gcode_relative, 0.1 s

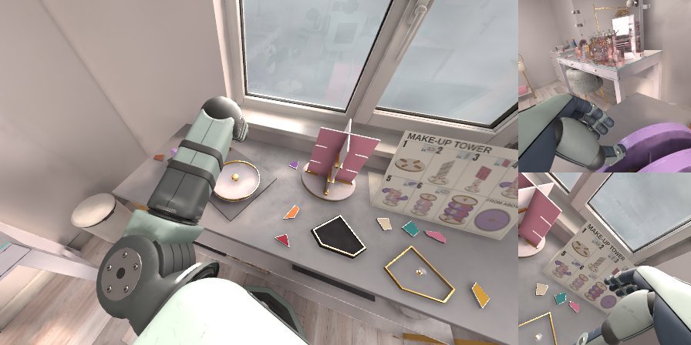R 463 -248 388, 0 0 -100, 100 0 0, 81, tips 13 -10 103, 18 89 104, 3 90 105, -11 90 102. L 363 577 132, -9 65 -75, 99 -2 -14, 25, tips 12 -20 104, 18 -58 106, 3 -58 106, -11 -59 103. Base. Head 34 50. Camera 118 44 622, 53 36 -77, 56 -83 0

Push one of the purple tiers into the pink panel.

T2 G91 G1 X0.5 Y0.0 Z-1.3
